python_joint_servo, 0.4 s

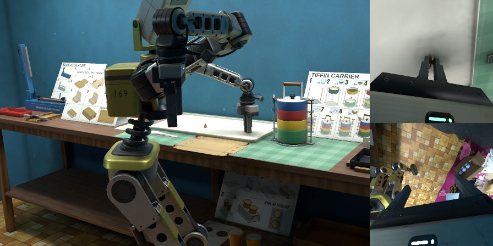R joints 119 12 69 104 60 96 58, 160 -554 1116, 0 0 -100, 0 -100 0, 110. L joints 73 83 -96 90 -92 67 38, 368 498 801, 0 0 -100, 50 -87 0, 13. Torso joints 390. Base. Camera 279 -1590 1349, -9 97 -23, 100 8 -5
right.servo_j([2.068, 0.213, 1.213, 1.809, 1.040, 1.669, 1.005])
right.gripper.move(0.110)
left.servo_j([1.268, 1.444, -1.677, 1.570, -1.607, 1.167, 0.656])
left.gripper.move(0.013)
torso.move(0.390)
base.move(0.000, 0.000, 0.000)

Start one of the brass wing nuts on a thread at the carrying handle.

right.servo_j([2.068, 0.213, 1.213, 1.808, 1.040, 1.669, 1.005])
left.servo_j([1.333, 1.464, -1.610, 1.619, -1.606, 1.300, 0.777])
left.gripper.move(0.000)
